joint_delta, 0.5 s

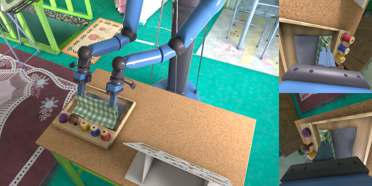R joints 17 13 95 9 -78 -106, 607 -339 100, 51 0 -86, -86 0 -51, 3. L joints -41 32 65 -21 -74 -47, 607 -139 100, 52 0 -86, 86 0 52, 3. Torso joints 672. Base. Camera 1181 332 1056, -56 -30 -77, -43 90 -4

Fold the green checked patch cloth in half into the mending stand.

R525401525523591459503 L456421530458545569501 B500500500
